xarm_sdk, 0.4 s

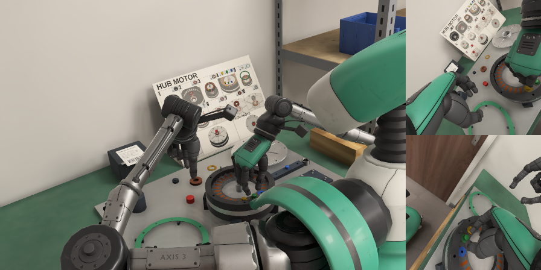R 414 5 117, -1 0 -100, 1 100 0, 7, tips 15 31 124, 15 64 126, 6 43 71, -10 42 61, -22 39 57. L 469 147 215, -1 1 -100, -91 41 1, 36, tips 15 -21 124, 24 -73 125, 6 -72 125, -10 -40 66, -21 -39 60. Base. Camera -269 554 742, 76 -46 -46, -56 -83 -9
right.set_servo_cartesian([414.1, 4.7, 116.8, -179.8, -0.4, 179.4])
right.set_gripper_position(65)
right.move_thumb(14.8, 31.2, 124.5)
right.move_index(15.4, 63.8, 126.0)
right.move_middle(6.1, 43.2, 71.2)
right.move_ring(-9.6, 42.1, 61.1)
right.move_little(-21.8, 39.3, 57.3)
left.set_servo_cartesian([468.7, 146.7, 214.8, 179.2, 0.1, -114.4])
left.set_gripper_position(320)
left.move_thumb(14.6, -21.4, 124.3)
left.move_index(24.0, -72.7, 124.9)
left.move_middle(6.1, -72.3, 125.0)
left.move_ring(-9.8, -40.4, 66.4)
left.move_little(-21.1, -39.5, 59.9)
base.move(0.0, 0.0, 0.0)

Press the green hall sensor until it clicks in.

right.set_servo_cartesian([412.3, 1.9, 114.9, -179.8, 4.6, 179.4])
right.set_gripper_position(0)
right.move_thumb(14.8, 36.3, 124.4)
right.move_index(15.9, 56.3, 126.0)
right.move_middle(6.1, 43.1, 73.9)
right.move_ring(-9.6, 40.1, 66.5)
right.move_little(-20.7, 39.1, 59.1)
left.set_servo_cartesian([468.7, 146.4, 214.8, 179.1, 0.1, -114.4])
left.move_thumb(14.6, -20.8, 124.3)
left.move_index(24.0, -72.6, 124.9)
left.move_middle(6.1, -72.4, 125.8)
left.move_ring(-9.8, -40.5, 65.9)
left.move_little(-20.9, -38.6, 60.4)
base.move(0.0, 0.1, 0.0)
